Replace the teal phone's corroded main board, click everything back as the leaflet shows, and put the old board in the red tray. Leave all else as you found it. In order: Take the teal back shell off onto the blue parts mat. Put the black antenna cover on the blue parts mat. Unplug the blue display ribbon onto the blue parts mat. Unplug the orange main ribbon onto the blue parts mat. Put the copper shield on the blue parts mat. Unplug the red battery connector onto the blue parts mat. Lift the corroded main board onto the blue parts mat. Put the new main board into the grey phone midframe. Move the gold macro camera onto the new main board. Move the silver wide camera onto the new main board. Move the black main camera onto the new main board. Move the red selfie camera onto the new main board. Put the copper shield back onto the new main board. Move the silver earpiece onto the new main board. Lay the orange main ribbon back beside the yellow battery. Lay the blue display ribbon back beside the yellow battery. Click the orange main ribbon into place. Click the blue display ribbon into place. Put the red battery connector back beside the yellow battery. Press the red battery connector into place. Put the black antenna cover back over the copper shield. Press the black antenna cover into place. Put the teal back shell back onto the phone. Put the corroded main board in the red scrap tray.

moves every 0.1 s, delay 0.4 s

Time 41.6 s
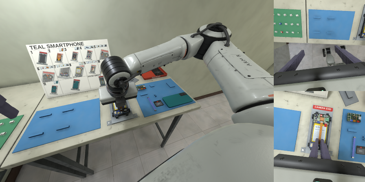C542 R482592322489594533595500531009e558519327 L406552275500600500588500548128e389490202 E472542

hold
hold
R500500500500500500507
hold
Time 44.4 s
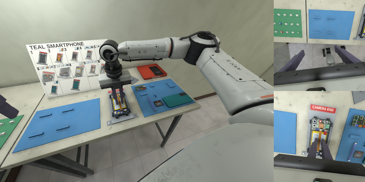C542 R479594330500600500595500531016e554525329 L406552275500600500588500548128e389490202 E472542

R500498500
R500496500
R500493500
R501491500
R507486500
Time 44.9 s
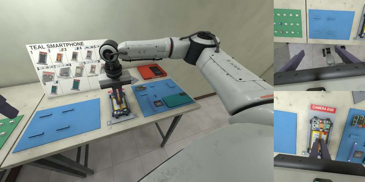C542 R479594330500600500595500531010e554525329 L406552275500600500588500548128e389490202 E472542

R515483500
R526487500
R535494500
R539498501e538497495
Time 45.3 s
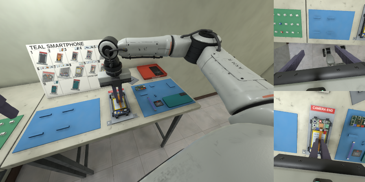C542 R480590330500600500595500531010e555523328 L406552275500600500588500548128e389490202 E472542

R540499501e538498493
R540500500e538503492
R539502501
R535511501
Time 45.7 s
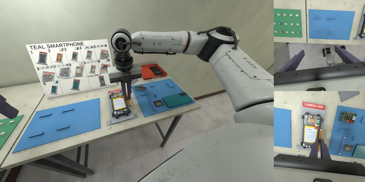C542 R492586330499600500595501531010e565522328 L406552275500600500588500548128e389490202 E472542

R529520500
R517523500
R507522500
R502518500
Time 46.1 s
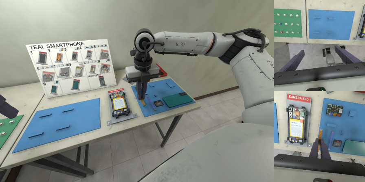C542 R509586331499600500595501530010e583522324 L406552275500600500588500548128e389490202 E472542

R500511501
R499507500
R500505500
hold
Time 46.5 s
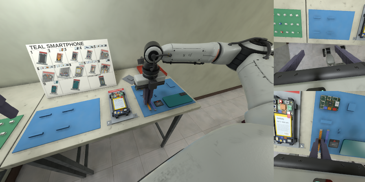C542 R516596330500600500595500531010e591527321 L406552275500600500588500548128e389490202 E472542

R500501500
hold
hold
R500501500500500500510
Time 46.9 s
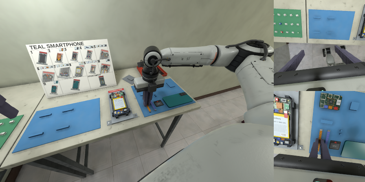C542 R516599330500600500595500531010e591529322 L406552275500600500588500548128e390490202 E472542

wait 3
R500499500
R500497500
R500494500
R500492500
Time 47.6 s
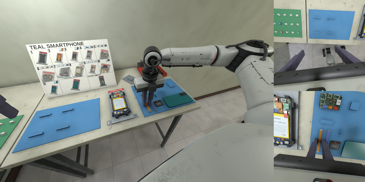C542 R516599330500600500595500531020e591529322 L406552275500600500588500548128e390490202 E472542

R498485501
R495474502
R490473503497506501500
R483480504491517504500e491492503
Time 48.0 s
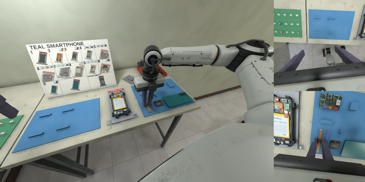C542 R516598330500600500595500531020e591529322 L406552275500600500588500548128e390490202 E472542

R476489505486527507500e492497503
R471495507483532509500
R468499509482534510500
R465499510482535510500
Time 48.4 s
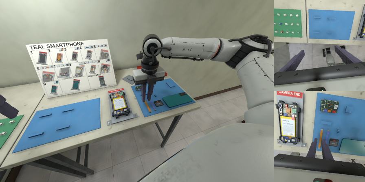C542 R514589331499600498596502527020e589526322 L406552275500600500588500548128e389490202 E472542

R464498511482535509500
R464498512482535509500
R465498513482535510500e503510500
R467498513483535510500e507507498
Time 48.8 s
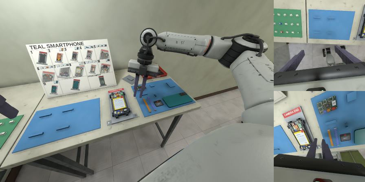C542 R502585334481596478597514479020e585527324 L406552275500600500588500548128e390490202 E472542

R471499512484533509500
R477501510486529508500
R482507508490520506500
R487514506496509504500
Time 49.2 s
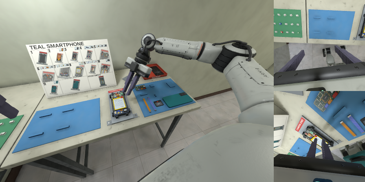C542 R486585339454584470569512429020e583532325 L406552275500600500588500547128e389490202 E472542

R492515504
R497508501
hold
hold
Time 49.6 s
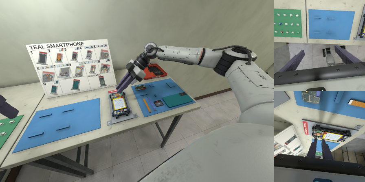C542 R475586344434572477532500405020e586535324 L406552275500600500588500548128e389490202 E472542

hold
R499503500
R499507499
R500508499500499499500
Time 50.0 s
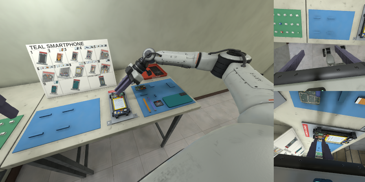C542 R473590345432570478531500405020e585537325 L406552275500600500588500548128e389490202 E472542

R500506500
R500503500500500500500
R500501500
hold
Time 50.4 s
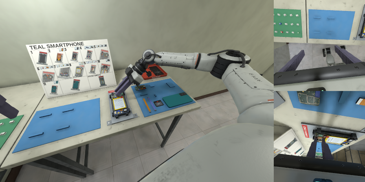C542 R472591345433571478531500405020e584538325 L406552275500600500588500548128e389490202 E472542

hold
R500500500500500500480
hold
hold
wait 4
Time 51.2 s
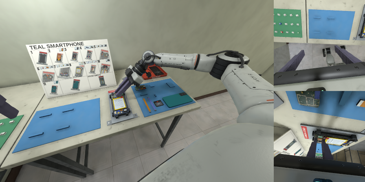C542 R472593345433571478531500405020e584538325 L406552275500600500588500548128e389490202 E472542

R500498500
R500497500
R500497500
R500496500
R500494500
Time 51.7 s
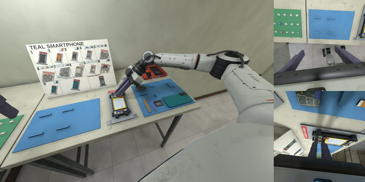C542 R472593345433571478531500405014e584538325 L406552275500600500588500548128e389490202 E472542

R503489500
R510482498
R523482495
R537489493
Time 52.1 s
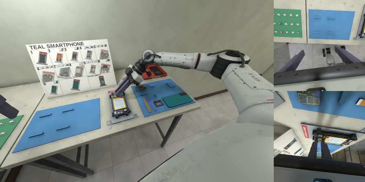C542 R472591345433571478531500405014e584538325 L406552275500600500588500548128e389490202 E472542

R546496491
R549499491
R546506491
R540517492
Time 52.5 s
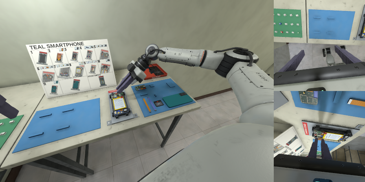C542 R476585344433571478531500405014e589535323 L406552275500600500588500548128e390490202 E472542

R529524494
R514525497
R504521499
R500515500e499499502
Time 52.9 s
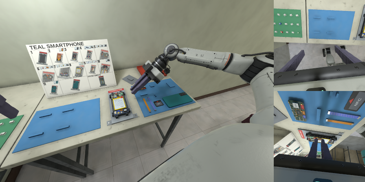C542 R498584340432571479531501405014e606537312 L406552275500600500588500548128e389490202 E472542

R500509501
R500505501
R500505500
hold
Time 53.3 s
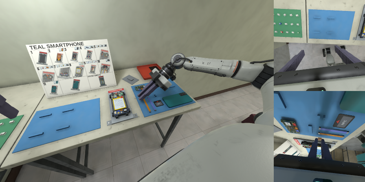C542 R506594338433570478531500405014e611539308 L406552275500600500588500548128e389490202 E472542

hold
R500500500
hold
hold
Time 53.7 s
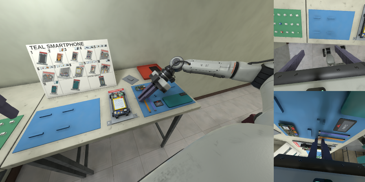C542 R506597338433571478531500405014e611539308 L406552275500600500588500548128e389490202 E472542

hold
R500500500500500500510
R500500500500500500506
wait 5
R500498500
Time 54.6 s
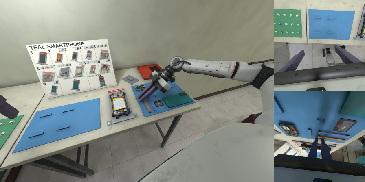C542 R506597338433571478531500405017e611539308 L406552275500600500588500548128e389490202 E472542

R500496500
R500493500
R499487500
R496477500
R493473500503498498500
R490479500512490494500
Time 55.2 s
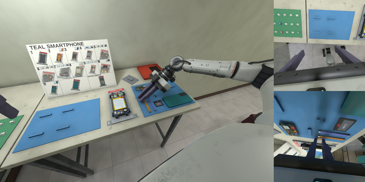C542 R506597338433571478531500405020e611539308 L406552275500600500588500548128e389490202 E472542

R489490500521483489500
R489497501526479487500
R489500503529478486500
R487501504530477485500e471482517
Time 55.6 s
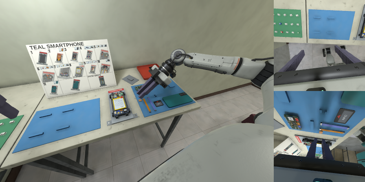C542 R504588338434572479532502405020e610537309 L406552275500600500588500548128e389490202 E472542

R485502504529477485500e466481517
R483501505529477485500e466482515
R483500505529477485500
R483499505530477485500
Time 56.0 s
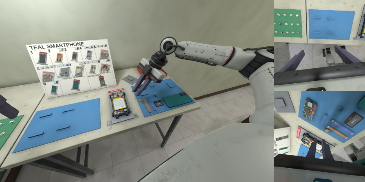C542 R500585339454588492561525425020e600532316 L406552275500600500588500548128e389490202 E472542

R483498505530477485500
R484498505529477485500
R485498505529477486500
R486499505529477486500
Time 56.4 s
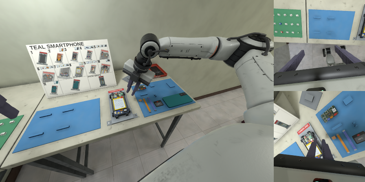C542 R493586341473594521588532466020e585524323 L406552275500600500588500548128e389490202 E472542

R486503503524482488500e471492502
R487511501512491494500e477500502
R490514500
R495509500
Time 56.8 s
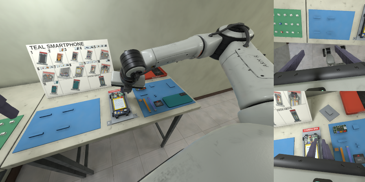C542 R485585344480582554598515512020e570519326 L406552275500600500588500548128e390490202 E472542

R499502500
hold
hold
R500504500500500500495
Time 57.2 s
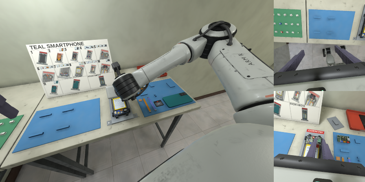C542 R480588344479571567595500531020e560518327 L406552275500600500588500548128e390490202 E472542

R500507500
R500508500
R500506500
R500504500
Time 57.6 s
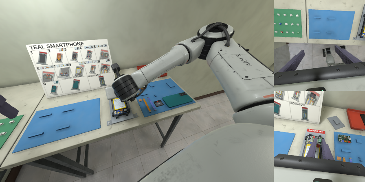C542 R480589344479571567595500530020e560519327 L406552275500600500588500548128e389490202 E472542

hold
R500501500
hold
hold
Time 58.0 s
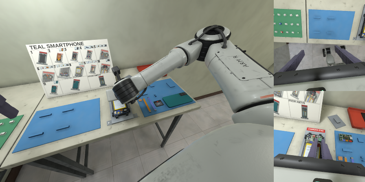C542 R480592344479571567595500530015e559520328 L406552275500600500588500548128e389490202 E472542

hold
hold
R500502500
hold
hold
R500502500500500500485
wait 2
R500501501
hold
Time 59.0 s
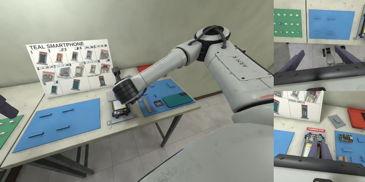C542 R480592344479571568595500530015e559520328 L406552275500600500588500548128e389490202 E472542

hold
R500501501500498500500
R500501501500495500500
R500500501500493500500
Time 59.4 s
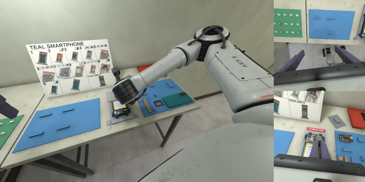C542 R480592344479571568595500530009e559521328 L406552275500600500588500548128e390490202 E472542

R500500501500493500500
R500499501500494500500
R500498501
R500496501
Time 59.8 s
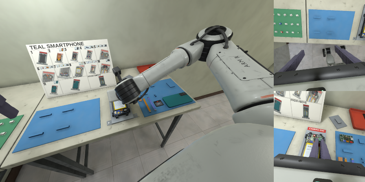C542 R479592344475571566594500535009e561521328 L406552275500600500588500548128e389490202 E472542

R500494501
R500495501
hold
hold
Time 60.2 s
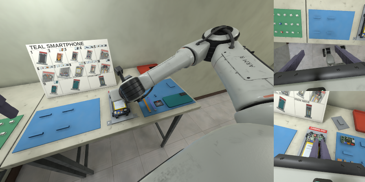C542 R479592344471571564591500541009e565521327 L406552275500600500588500548128e390490202 E472542

R500500500
hold
R500499500
R500497500
R504491502
R511484505
R522484511500503500500
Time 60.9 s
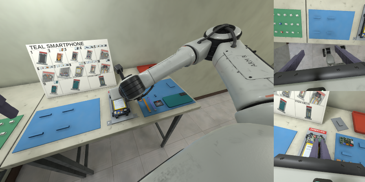C542 R479590344471571564591500541009e566520327 L406552275500600500588500548128e389490202 E472542

R536490518500506500500
R543502521500507499500
R541514520500507499500e534511492
R529522515500505500500e522510494
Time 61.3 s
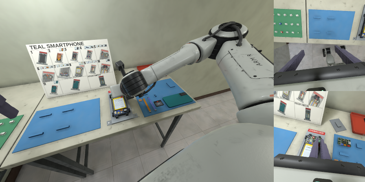C542 R482586345471571564591500541009e570518326 L406552275500600500588500548128e390490202 E472542

R514524507e509511499
R504521502
R501515500
R500509500
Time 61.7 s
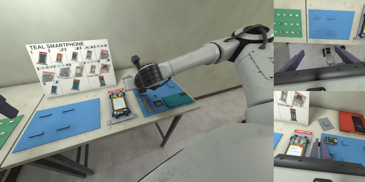C542 R498587354477571567595500532009e585521322 L406552275500600500588500547128e389490202 E472542

R499506500
R500504500
hold
R500501500
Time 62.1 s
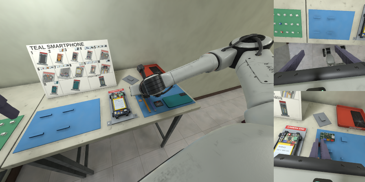C542 R502596356478571567595500531009e587525323 L406552275500600500588500547128e389491202 E472542

hold
hold
R500501500500500500510
hold
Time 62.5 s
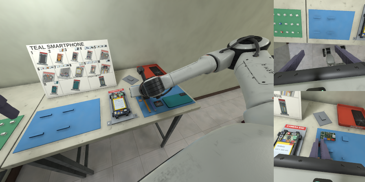C542 R502598356478571567595500531009e587526323 L406552275500600500588500548128e389491202 E472542

hold
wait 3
R500498500
R500496500
R500494500
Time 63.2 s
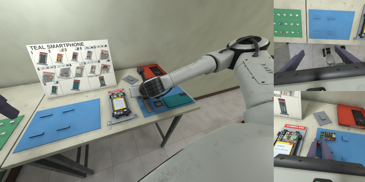C542 R502598355478571567595500531019e587526323 L406552275500600500588500548128e389491202 E472542

R500493500
R498486500
R495474499
R486473497493500497500
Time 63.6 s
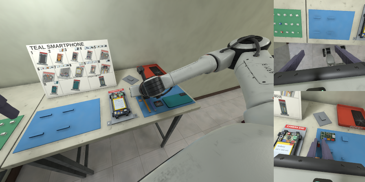C542 R502597356478570567595500531019e587526323 L406552275500600500588500548128e389491202 E472542

R472483493481501493500e468485508
R461493489472500490500
R458502485467500490500
R464507486473500493500
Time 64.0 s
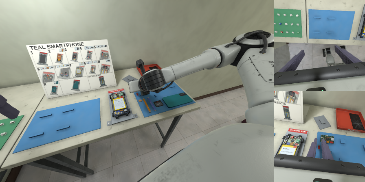C542 R501589355478572566595500531019e587523322 L406552275500600500588500548128e389491202 E472542

R476515491486500497500
R488515497
R497508499
R500502500
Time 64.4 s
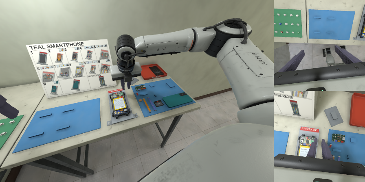C542 R484586350490595531595500530019e568517326 L406552275500600500588500548128e390490202 E472542

hold
hold
R500504500
R500508500
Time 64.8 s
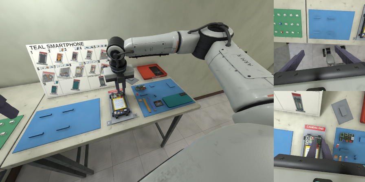C542 R479591349492597524595500530019e559519327 L406552275500600500588500547128e389490202 E472542

R500508500
R500506500
hold
hold
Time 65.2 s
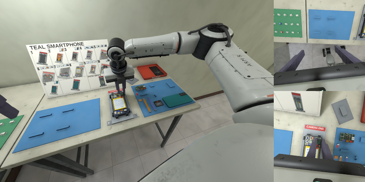C542 R479592349492597525595500530019e560519328 L406552275500600500588500548128e389490202 E472542

R499500500500499500500
hold
R500500500
R500500500500500500497
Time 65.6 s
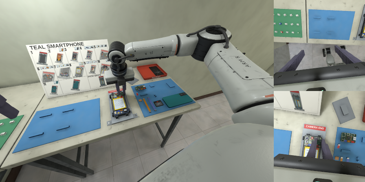C542 R479594349492597525595500530019e559521328 L406552275500600500588500548128e389490202 E472542

hold
hold
R500500500500500500497
hold
R500500500500500500497
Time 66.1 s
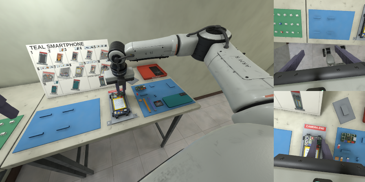C542 R479594349492597525595500531019e559521328 L406552275500600500588500548128e389490202 E472542

hold
hold
hold
hold
R501498501500500499494
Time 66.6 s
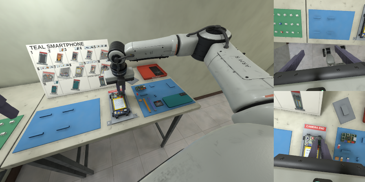C542 R479594349492597525595500531012e559521328 L406552275500600500588500548128e389490202 E472542

R501496501500500499494
R501493500500500500494
R502490501
R507484502
R516481504
R532486508
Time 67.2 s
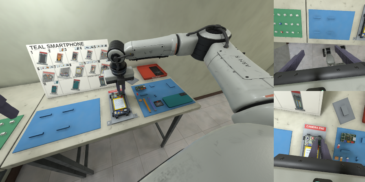C542 R479593349492597524595500531012e559520328 L406552275500600500588500548128e390490202 E472542

R544494511
R549498513e545502491
R550500513
R550500513500501499500
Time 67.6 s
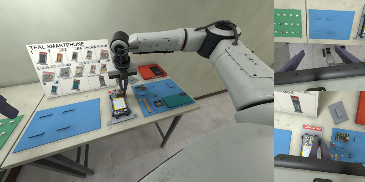C542 R485586350492597525595500531012e563518327 L406552275500600500588500548128e390490202 E472542

R550500513
R550500513
R549501513
R545509512
